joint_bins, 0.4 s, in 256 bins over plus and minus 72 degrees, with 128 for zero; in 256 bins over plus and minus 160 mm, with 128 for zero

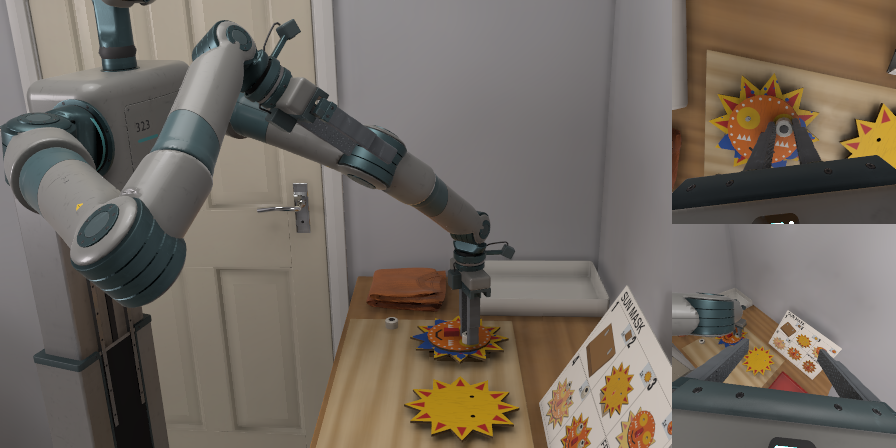R joints 81 37 -48 135 -109 88 39, 552 -61 589, 57 53 -63, 74 -67 11, 128. L joints 81 -17 124 83 -85 -53 144, 607 378 58, 0 0 -100, 57 -82 0, 31. Torso joints 890. Base. Camera 968 -1095 861, -39 86 -33, 92 40 -5

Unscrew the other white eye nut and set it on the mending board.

128 128 128 128 128 128 128 255 128 128 127 128 128 128 151 47 128 128 128 128
